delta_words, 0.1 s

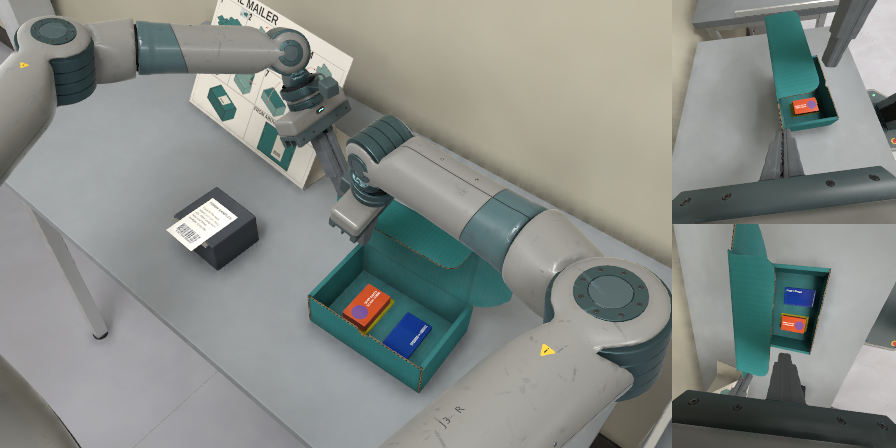R 32 798 677, -7 95 30, -63 19 -75, 0. L 6 844 826, 37 87 -34, -64 -3 -77, 2. Base. Camera 1038, -1 75 66, 100 1 0

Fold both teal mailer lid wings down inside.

R right 45 up 41 near 40 tipaway 1 ccw 7 tipright 2 L down 1 tipaway 0 close 2 B500500500
